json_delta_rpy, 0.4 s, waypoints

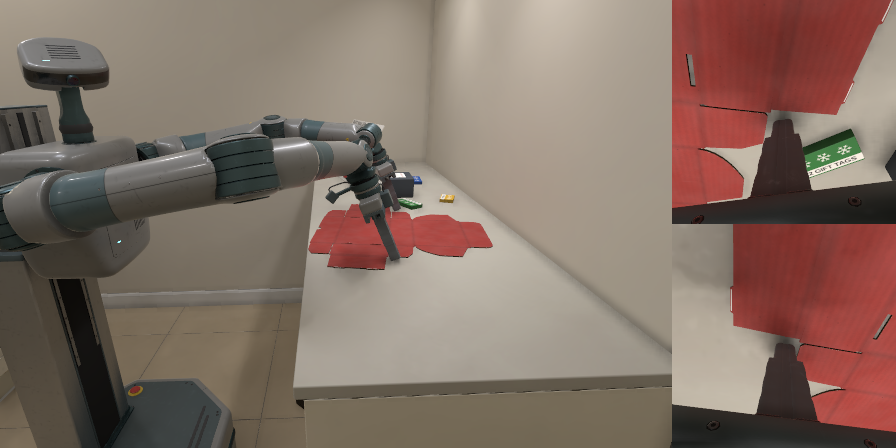R 779 -40 876, 38 -5 -92, 14 99 0, 0. L 851 354 876, 38 6 -92, -15 99 0, 0. Base. Camera 623 -914 1274, 2 94 -34, 100 -2 -2

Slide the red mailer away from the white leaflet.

{"right": {"position": {"x": -26.3, "y": 9.5, "z": -6.0}, "rotation": {"roll": 0.7, "pitch": 0.8, "yaw": 0.8}}, "left": {"position": {"x": -42.5, "y": -0.8, "z": -5.3}, "rotation": {"roll": -0.4, "pitch": 0.5, "yaw": 0.0}}, "base": {"forward": -0.1, "left": 0.0, "turn_left": 0.0}}
